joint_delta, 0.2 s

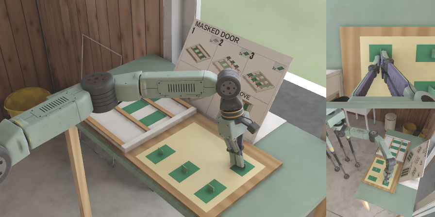R joints -23 92 85 60 81 84 40, 894 -137 30, 6 -26 -96, -97 -23 0, 2. Torso joints 617. Camera 273 -821 854, 39 72 -58, 88 -48 -1

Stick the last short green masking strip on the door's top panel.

R462505507588534454459499
